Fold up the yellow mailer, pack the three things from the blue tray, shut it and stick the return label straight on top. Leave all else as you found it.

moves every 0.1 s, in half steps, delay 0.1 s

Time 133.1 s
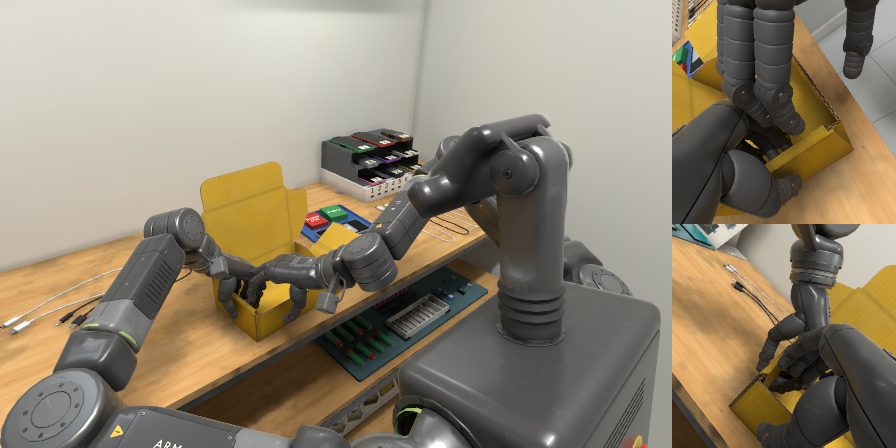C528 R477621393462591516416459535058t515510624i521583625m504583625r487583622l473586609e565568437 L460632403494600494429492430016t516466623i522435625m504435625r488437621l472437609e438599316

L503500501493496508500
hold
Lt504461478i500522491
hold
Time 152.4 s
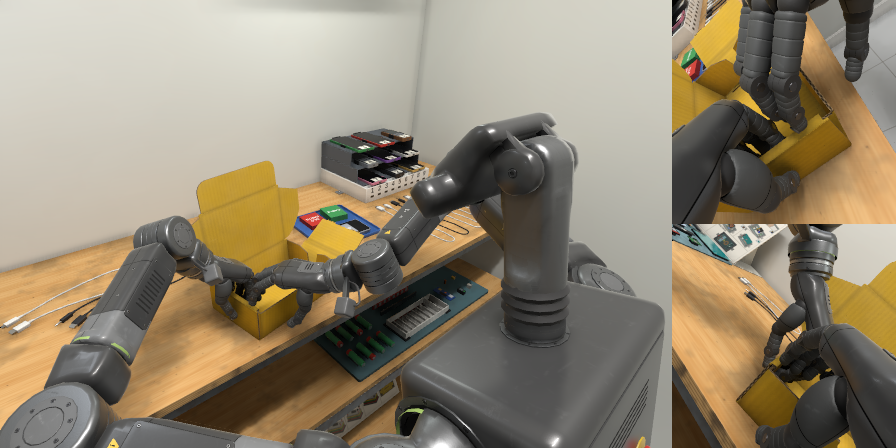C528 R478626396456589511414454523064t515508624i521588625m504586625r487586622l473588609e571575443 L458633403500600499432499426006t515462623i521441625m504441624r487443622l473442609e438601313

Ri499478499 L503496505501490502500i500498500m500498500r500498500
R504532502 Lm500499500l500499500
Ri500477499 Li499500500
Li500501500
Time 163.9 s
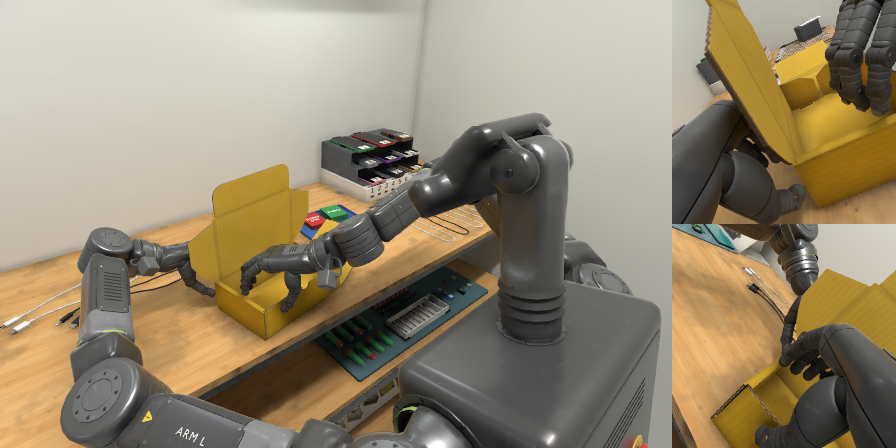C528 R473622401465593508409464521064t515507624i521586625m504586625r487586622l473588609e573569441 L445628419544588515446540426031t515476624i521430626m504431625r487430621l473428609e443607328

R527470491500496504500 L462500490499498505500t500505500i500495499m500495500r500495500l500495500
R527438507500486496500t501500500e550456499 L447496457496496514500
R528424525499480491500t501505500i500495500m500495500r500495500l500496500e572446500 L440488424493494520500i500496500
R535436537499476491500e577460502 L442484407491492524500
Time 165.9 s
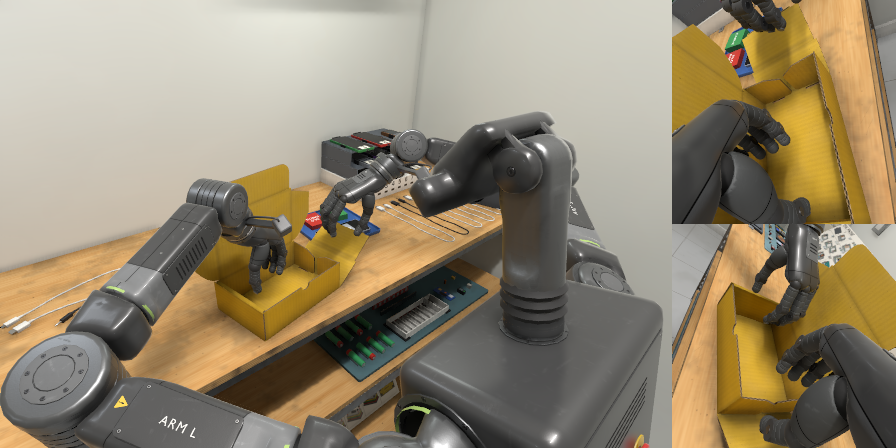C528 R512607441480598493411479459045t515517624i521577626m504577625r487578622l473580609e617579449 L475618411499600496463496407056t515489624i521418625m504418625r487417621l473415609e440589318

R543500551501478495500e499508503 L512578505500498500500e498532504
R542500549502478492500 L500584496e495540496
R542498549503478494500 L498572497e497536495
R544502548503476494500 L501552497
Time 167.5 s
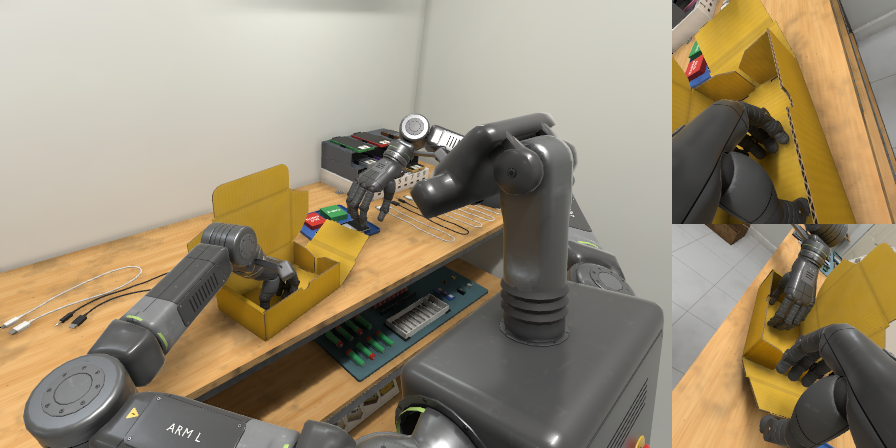C528 R526608458489599491423485437045t515517624i521577626m504577625r487578622l473580609e616582450 L477637413499600500449500414057t515489624i521416625m504418625r487417621l473415609e440599321

hold
R499496498 Li501505500
hold
R496496498 Li501505501
R496494498 Lm500499502
Li501506501
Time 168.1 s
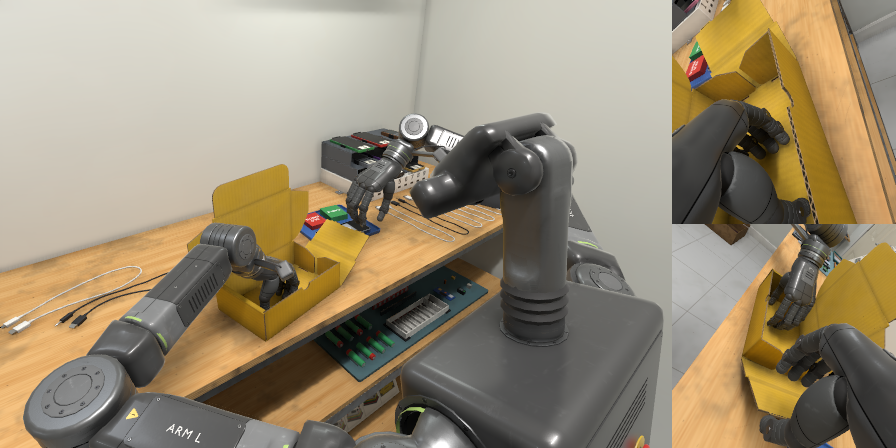C528 R526608458489599491423485438045t515517624i521577626m504577625r487578622l473580609e615582450 L477637413500600500449500414056t515489624i521416625m504418625r487417621l473415609e440600320

R499496498
Lm500498501
hold
R499498503 Li502506500
R504504530499496503500
R508512562496490505500 Lm500497501
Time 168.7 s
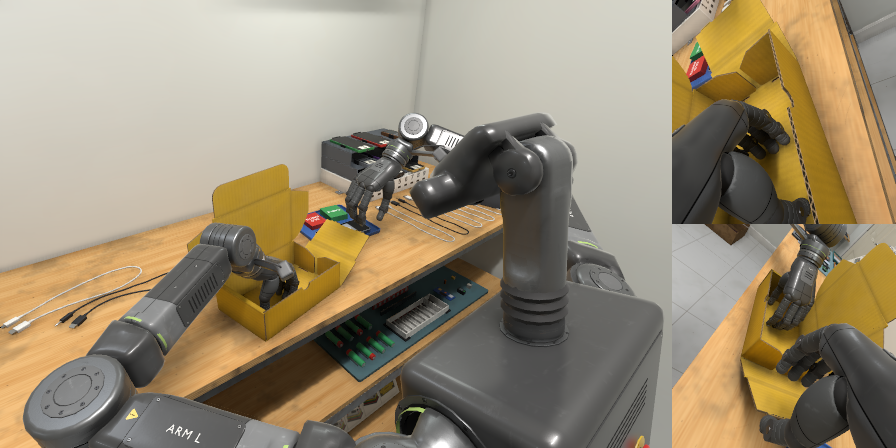C528 R526608459489599491423485437045t515517624i521577626m504577625r487578622l473580609e615582450 L477637413500600501449500414056t515489624i521417626m504419625r487417621l473415609e440600320

R508526578494486506500
R506538578492484507500 Li501507499
R499552565494484506500
R493564552494484506500e429528504
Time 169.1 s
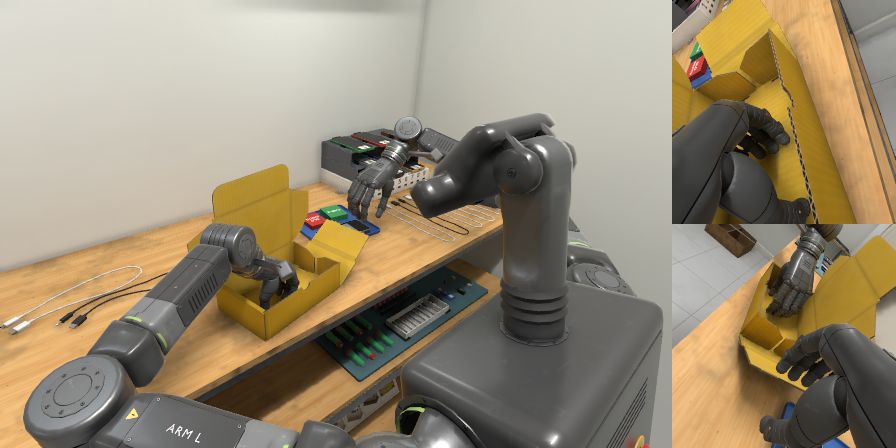C528 R527613473485598485430479432045t515517624i521577626m504577625r487578622l473580609e607586451 L477637414500600500449500414056t515489624i521417625m504419625r487417621l473415609e440600320

R482572529494484506500e431530501
R471568503496484505500 Li501506500m500496501
R455534466498490504500 Lt501500501m500496502
R444498440499496503500
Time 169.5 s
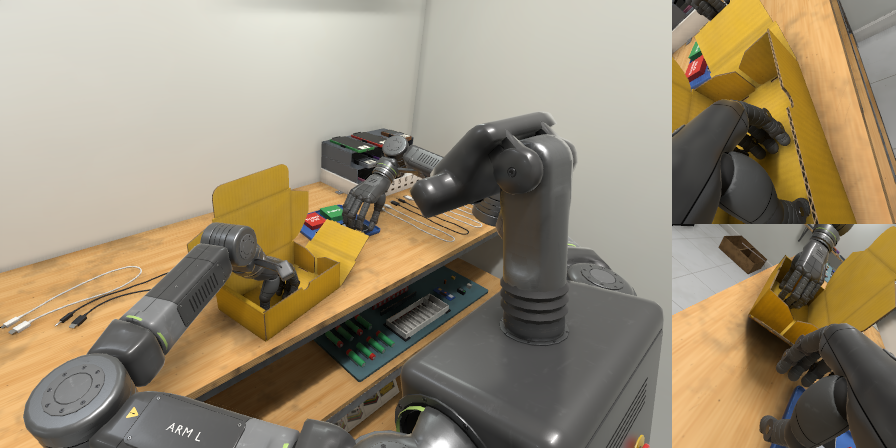C528 R523627478484597480439474426045t515517624i521577626m504577625r487578622l473580609e595592452 L477637414499600500449500414055t514489624i522418625m504419625r487417621l473415609e440599320

R454478444493500508500 Li501505501
R473480465485500513500 Lt501500500i500505501m500496502
R487486482478500517500 Lm500496502
R489488485476500518500e494536501 Li500505500
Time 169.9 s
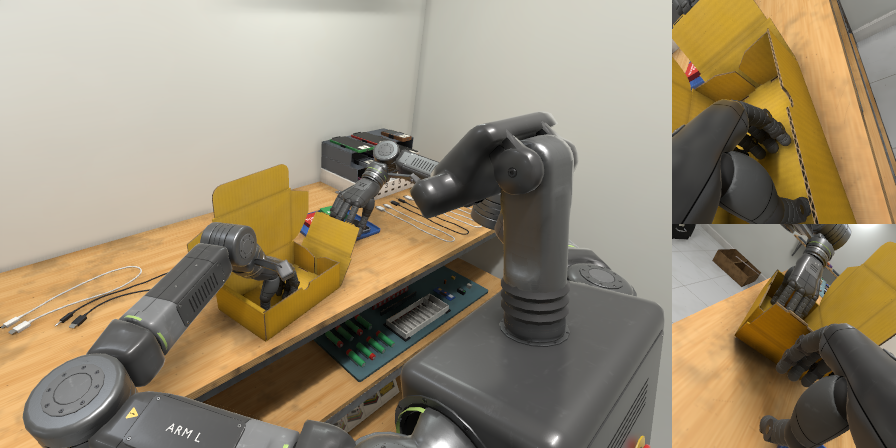C528 R516624469478594474441466427045t515517624i521577626m504577625r487578622l473580609e595594452 L477637413499600500449500414055t515488625i522419626m504418625r487417621l473415609e440599321

R489488485476500518500e495542499 Li500504500
R486486483478500517500e492544498
R473472465489500509500e495526499
R458458448500500500500e493502500 Li499503500
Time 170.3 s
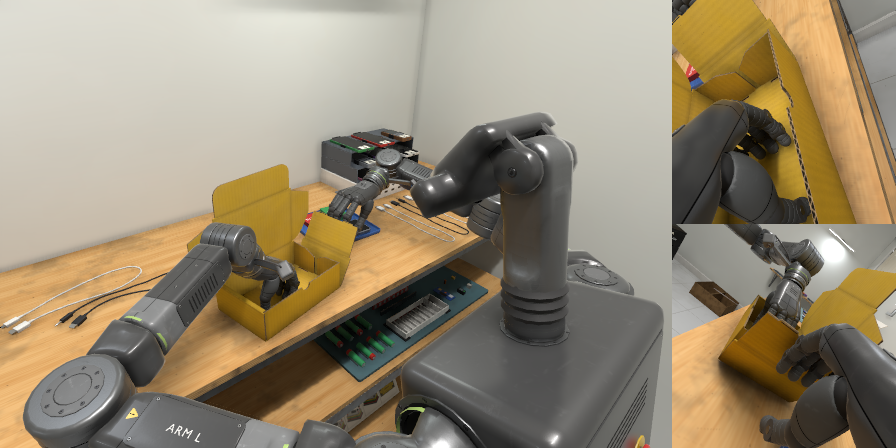C528 R513622466468587461446450433045t515517624i521577626m504577625r487578622l473580609e594601452 L477637413499600500449500414055t515488625i522419626m504418625r487417621l473415609e440599320

R448456433509500492500e490484499 Lm501495501
R448466433513500490500e486476499 Li499502500
R451486438509500492500e483486498
R454502444505500497500m500501500e485498497
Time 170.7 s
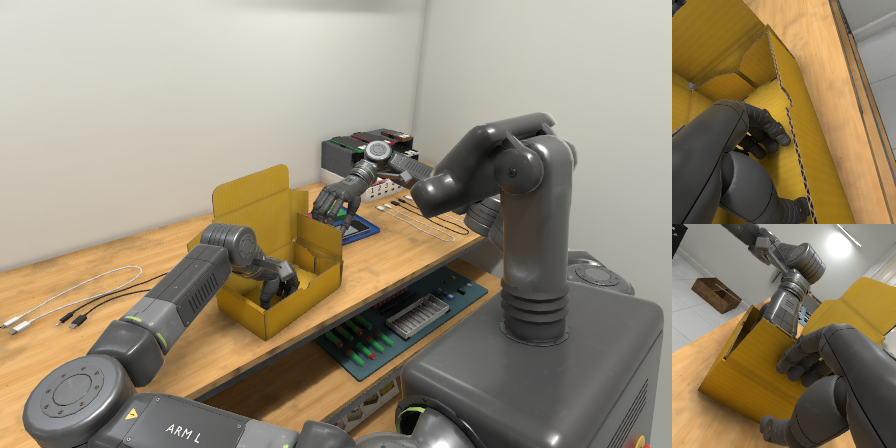C528 R505615455471589464444453431045t515517624i521577626m504577625r487578622l473580609e593600451 L477637413499600500449500414056t515488625i521419625m504417625r487417621l473415609e440599320

R461516453500500500500
R467526459497500502500 Lm500498502
R473538465 Li500502501
R476548470500500500500t500502500i500501500m500498500r500498500l500499500
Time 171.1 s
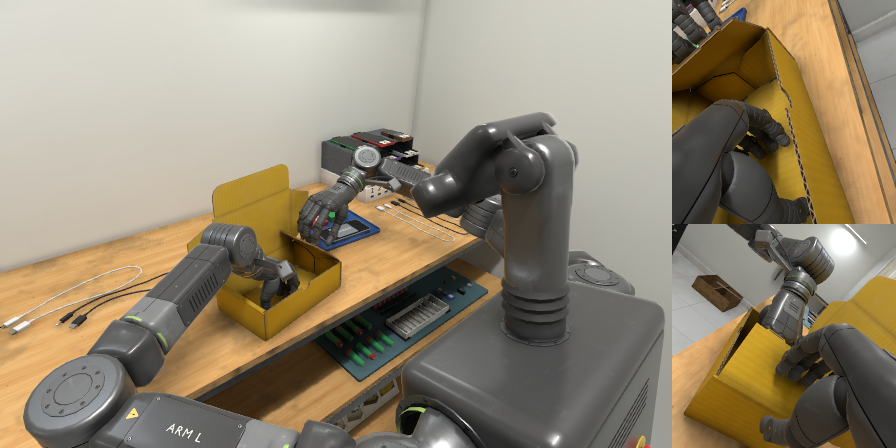C528 R497618446471589465444455431044t515517624i521574625m504577625r487578622l473580609e590600451 L477637413499600500449500414056t515489625i521419625m504416625r487417621l473415609e440599321

R484548479511500491500t501505500i500498500m500499500l500497500 Lm500498502
R491544489522500483500t501513498i500494499m500497499r500496500l500495500 Li500501500m500499502
R498528497524500482500t502525494i500486497m500494499 Li500501500
R500518500520500486500t501519495i500489498m500495499r500494500l500495500e493476500 Li501500500m500499501
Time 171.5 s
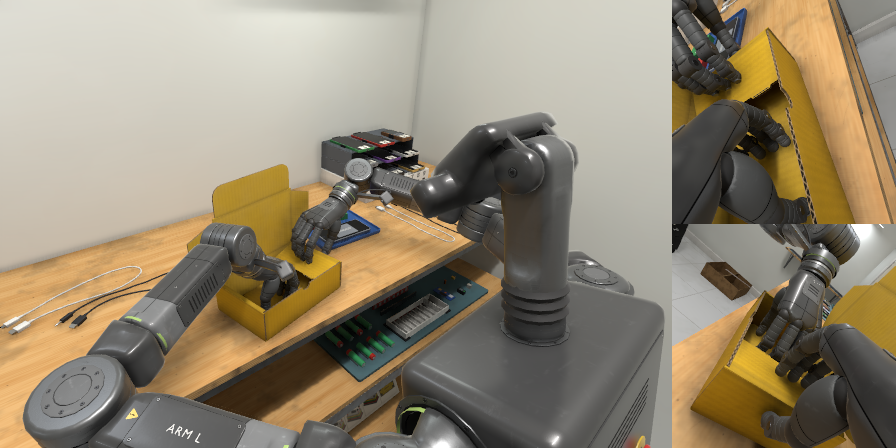C528 R494626443478593472441464427036t515522624i521572625m504575624r487575622l473576609e588603451 L477637413499600500449500414056t515489625i521419626m504416626r487417621l473415609e440599320

R499514498516500488500t501510498i500492499m500498500r500494500l500495500
R498512497515500489500t501505499m500499500 Li500499500m500499501
R498512497514500488500t500504500
R499514498512500489500t500506499i499493499m500498500r500498500l500498500 Li500499500m500500502
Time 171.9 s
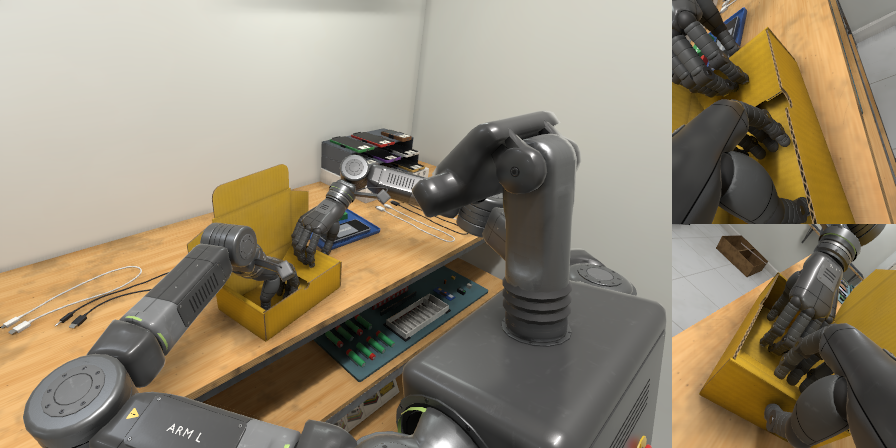C528 R495628443485597483439477424027t515528623i521568625m504571624r487569622l473571609e587598451 L477637413499600500449500414056t515489625i521419625m504416625r487417621l473415609e440599320

R500512500512500489500t501508499m500498500r500497500l500497500 Lm500501502
R501510502511500491500t501510498i500495499m500497500 Li501499500
R501508502511500491500t501510498i500495499m500497500r500498500l500497500
R501508502511500491500t501511498i500493499m500497500r500498500 L498526492m499502502
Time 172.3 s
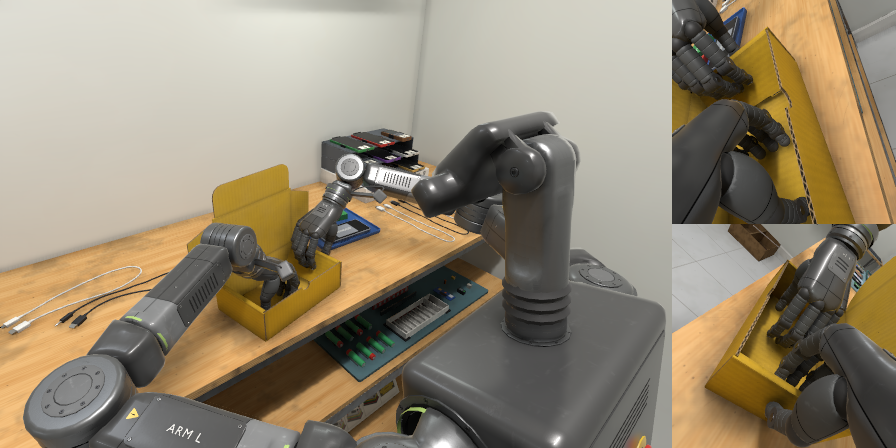C528 R495630444491599490437487423021t516531623i521565624m504568624r487566622l473568610e585596450 L477637413499600500449500414056t515489625i521419625m504416625r487417621l473415609e440599320

R500508500509500492500t501511498i500492499m500497500r500498500l499498500 Lt499500500i501498501
R500508500509500492500t501511497i500492498r500498500l499498500
R501508502508500491500t501513496i500490497m500496499r500497500l500497500 Lm499503501
R503510501508500491500t501514495i499489497r501496499l500497500
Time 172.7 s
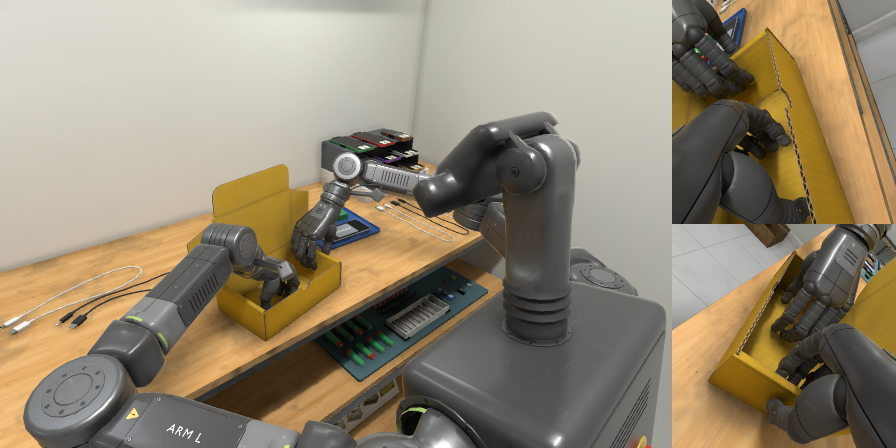C528 R496630444495600496437494423016t516533623i521563624m504565624r487564622l472566610e584594450 L477637413499600500449500414056t515489625i521419626m504416625r487417621l473415609e440599320

R505510504508500493500t501516495i499488497m500496499 Li501497500
R506510506t501517494r501496499
R507512508t501518494i500487496 Lm500504501
R508512509 Lt501500500m500505501
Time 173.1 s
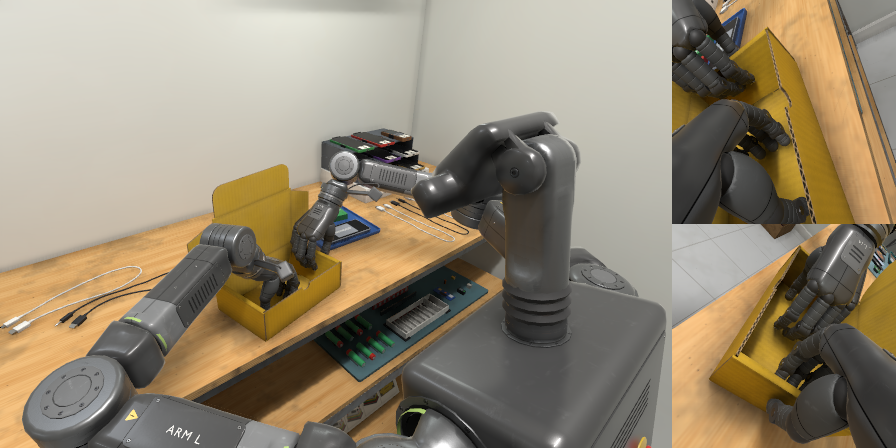C528 R496630444499600500437499422015t516534623i521563625m504564624r488563622l472563610e583592450 L477637413499600500449500414057t515488625i521418625m504415625r487417621l473415609e440599320

Rt501520493i499485496m500496499 Lt501501500
Lm499506501
Rt502521491i499484494m500495498r500495498
Lm499507501
Rt502522491i500482494m500494498r500494498
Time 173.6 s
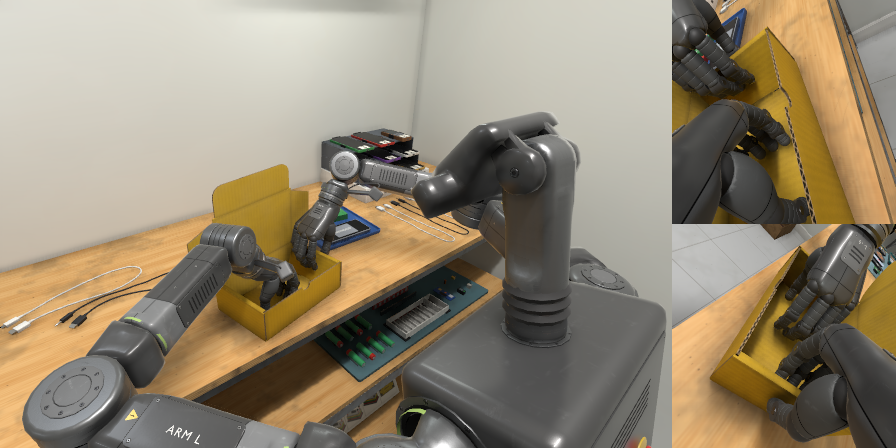C528 R496630444498600500437499422014t515535623i521563625m504565624r488563622l472563610e583593450 L477637413499600500449500414057t515489625i521418625m504415625r487417621l473415609e440599321

Rt502523490i499482494
Lm500508501
Rt502525489i499481493m501493497
Li501497500
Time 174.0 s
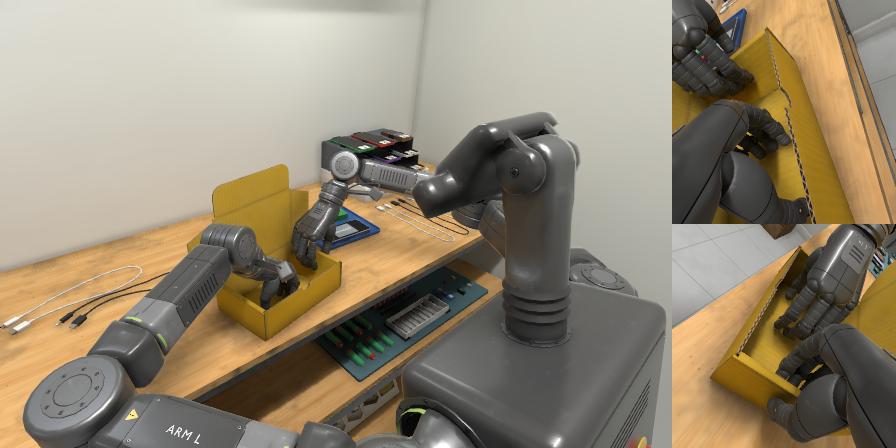C528 R496630444499600500437499422013t515535623i520563625m504564624r487563622l472563610e583593450 L477637413499600500449500414057t515489625i521418625m504416625r487417621l473415609e440599321

Rt503526488i500480492r501494498 Lm500508501
R506506506t503527487m500493497
R506500506t503528487i499479492m500492497 Li500497500m499509501
R506496506t503529486
R506492506
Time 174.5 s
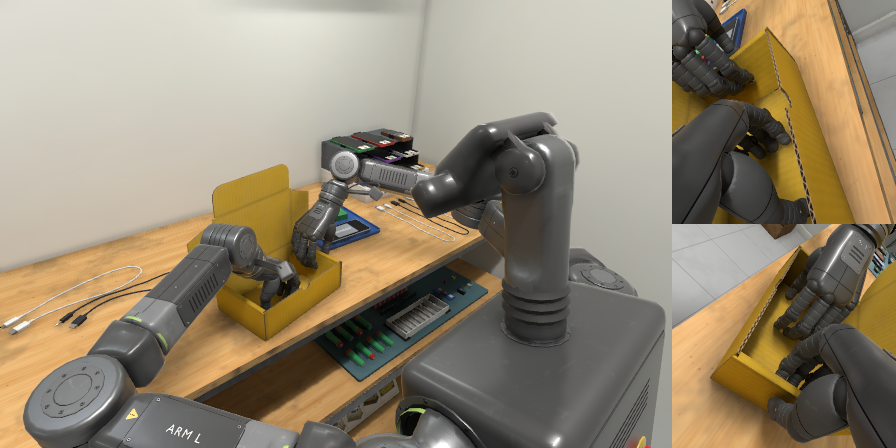C528 R496630444499600500437499422013t515535623i520563624m504564624r487563622l472563610e583593450 L478637413499600501449500414058t515490625i522417625m504417625r487417621l473415609e440599321

Rt504531485i500478491m500491497r501493497
Rt504534483i500474490m500488496l500497500 Lt500499499m500509500
Lt500498499i500499500
Rt505536481i499473489m501487495r500494498l500497500
